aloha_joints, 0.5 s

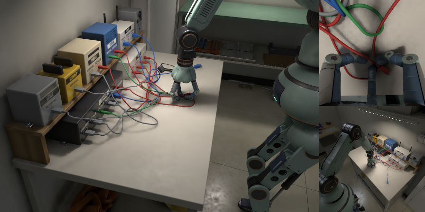R joints -17 45 105 -4 25 142, 454 142 -1, 0 0 -100, -53 -85 0, 18, tips 0 -18 132, 14 8 130, -15 9 132. Torso joints 307. Base. Camera 332 1087 565, 18 -82 -54, -97 -24 4
[-0.291, 0.778, 1.841, -0.068, 0.433, 2.477, 0.13, 0.000, -0.018, 0.132, 0.014, 0.008, 0.130, -0.015, 0.009, 0.132, 0.307, 0.000, 0.000, 0.000]

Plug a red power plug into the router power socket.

[-0.291, 0.778, 1.842, -0.068, 0.434, 2.476, 0.07, 0.000, -0.009, 0.133, 0.016, 0.009, 0.132, -0.008, 0.004, 0.133, 0.307, 0.000, 0.000, 0.000]
